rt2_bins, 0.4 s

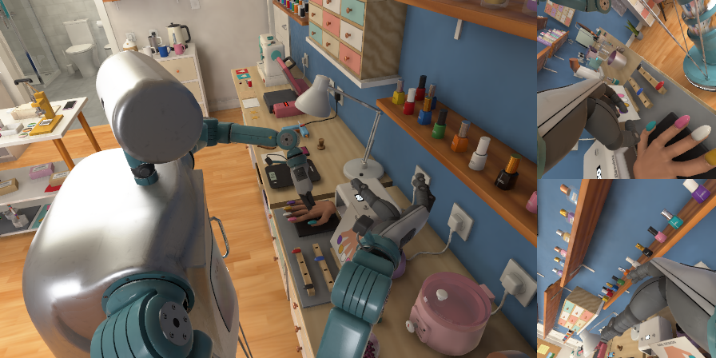R 471 -46 483, 10 98 14, 99 -9 -9, 96, tips 15 -12 123, 21 106 124, 4 106 125. L 416 317 142, 22 1 -97, -2 100 1, 10, tips 17 -29 106, 18 -64 107, 7 -44 74. Base. Camera 203 -489 863, 9 80 -59, 98 -18 -9

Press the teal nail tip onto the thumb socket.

0 128 128 128 128 128 128 0 128 128 128 128 128 128 128 128 128 119 132 144 128 105 127 230 128 128 128 128 128 128 128 128 128 128 128 128
